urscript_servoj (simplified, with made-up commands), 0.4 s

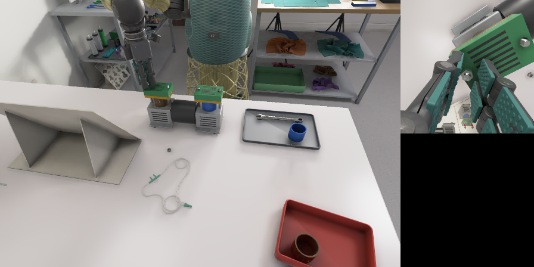R joints 133 38 52 101 121 76 101, 741 -186 180, 1 0 -100, 79 61 1, 21. Torso joints 433. Base. Camera 1402 114 603, -69 -13 -71, -13 99 -5
servoj([2.3158, 0.6550, 0.8993, 1.7610, 2.1083, 1.3306, 1.7610])
rq_move(207)
set_torso([0.433])
set_base([0.000, 0.000, 0.0000])

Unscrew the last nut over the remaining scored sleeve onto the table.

servoj([2.3098, 0.6552, 0.8955, 1.7647, 2.1030, 1.3202, 1.7626])
